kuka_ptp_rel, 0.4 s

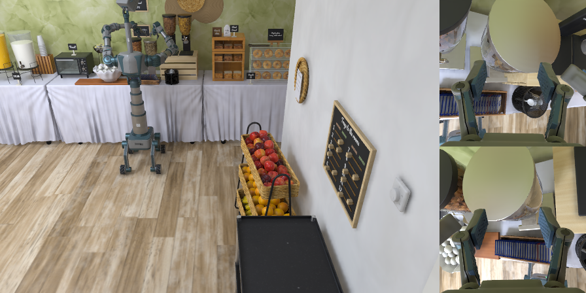R joints 95 30 -47 88 67 -94 58, 621 -146 504, 66 28 -70, -2 -92 -39, 66. L joints 142 12 -122 77 -61 47 -114, 621 -23 507, 64 -31 -70, -2 -92 39, 66. Torso joints 369. Base. Camera -3440 -789 1384, 87 -2 -50, -3 -100 0

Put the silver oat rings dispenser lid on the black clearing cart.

R: PTP_REL {A1 1.48, A2 -5.67, A3 -1.48, A4 -15.70, A5 -2.50, A6 5.47, A7 -8.82}
L: PTP_REL {A1 -8.68, A2 -5.00, A3 1.72, A4 -17.35, A5 2.62, A6 2.96, A7 -10.89}
SET_torso({t1 1.2})
